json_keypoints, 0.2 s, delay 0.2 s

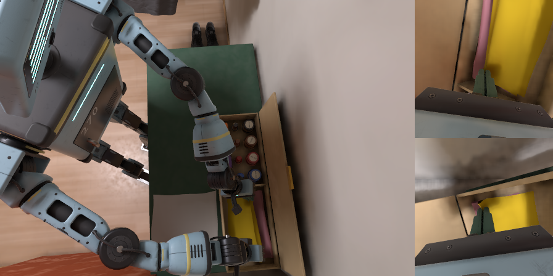R 739 -246 57, 57 4 -82, -75 -37 -54, 2. L 651 -70 54, 60 -4 -80, -76 -35 -55, 2. Base. Camera 517 -165 1039, -9 25 -96, 94 35 0
{"right": {"points": [670.7, -251.1, 154.8, 747.7, -242.1, 62.6, 731.3, -250.2, 50.6]}, "left": {"points": [578.7, -65.1, 150.0, 642.8, -74.1, 48.4, 659.4, -66.5, 60.5]}, "base": [0.0, 0.0, 0.000]}

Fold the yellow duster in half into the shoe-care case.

{"right": {"points": [672.0, -250.7, 151.1, 749.7, -242.2, 59.5, 734.7, -249.5, 48.3]}, "left": {"points": [579.5, -62.5, 146.6, 645.5, -70.8, 46.3, 660.5, -63.9, 57.6]}}
